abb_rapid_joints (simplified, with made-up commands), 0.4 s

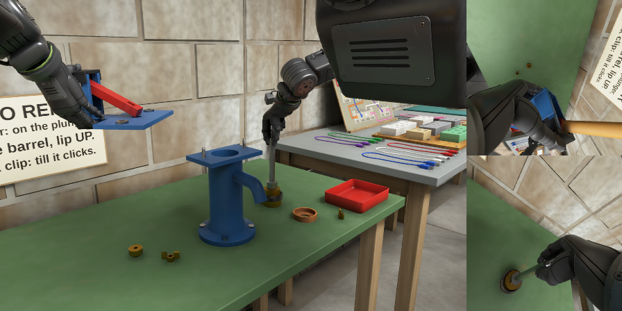R joints 81 40 -107 105 37 -66 93, 545 -141 185, 0 0 -100, 99 -14 0, 9, tips 13 31 104, 19 51 105, 5 54 105, -8 33 51, -17 33 46. L joints 99 89 -110 109 119 -37 144, 517 334 349, 75 -66 -7, 12 3 99, 81, tips 13 10 103, 19 -95 102, 4 -94 105, -9 -96 100, -24 -82 89. Torso joints 800. Base. Camera -193 462 414, 81 -52 -27, -55 -84 -2
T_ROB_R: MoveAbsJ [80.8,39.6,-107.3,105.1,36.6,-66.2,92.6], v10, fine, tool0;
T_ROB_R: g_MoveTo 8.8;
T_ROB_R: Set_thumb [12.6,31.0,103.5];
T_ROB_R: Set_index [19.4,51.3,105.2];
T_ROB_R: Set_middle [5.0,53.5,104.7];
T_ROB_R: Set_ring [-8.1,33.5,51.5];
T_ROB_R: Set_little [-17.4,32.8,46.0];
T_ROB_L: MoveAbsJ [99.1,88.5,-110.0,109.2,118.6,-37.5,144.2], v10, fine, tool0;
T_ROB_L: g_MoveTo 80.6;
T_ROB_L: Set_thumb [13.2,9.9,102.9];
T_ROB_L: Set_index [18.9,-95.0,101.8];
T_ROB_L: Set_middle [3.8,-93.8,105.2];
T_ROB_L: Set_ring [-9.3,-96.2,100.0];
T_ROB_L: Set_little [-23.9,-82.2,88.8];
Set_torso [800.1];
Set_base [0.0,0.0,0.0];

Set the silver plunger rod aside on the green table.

T_ROB_R: MoveAbsJ [90.3,44.4,-119.8,100.4,57.3,-29.1,42.4], v150, fine, tool0;
T_ROB_R: g_MoveTo 0.0;
T_ROB_R: Set_thumb [13.7,48.0,96.6];
T_ROB_R: Set_index [18.3,41.9,101.8];
T_ROB_R: Set_middle [5.1,45.3,101.6];
T_ROB_R: Set_ring [-8.0,34.4,48.2];
T_ROB_R: Set_little [-17.5,33.8,43.4];
T_ROB_L: MoveAbsJ [99.2,88.6,-109.8,108.9,120.4,-38.1,143.8], v10, fine, tool0;
T_ROB_L: g_MoveTo 77.1;
T_ROB_L: Set_thumb [16.5,-33.1,102.9];
T_ROB_L: Set_index [16.1,-47.6,106.0];
T_ROB_L: Set_middle [4.3,-61.9,104.9];
T_ROB_L: Set_ring [-9.7,-73.7,104.8];
Set_base [0.1,-0.2,0.0];
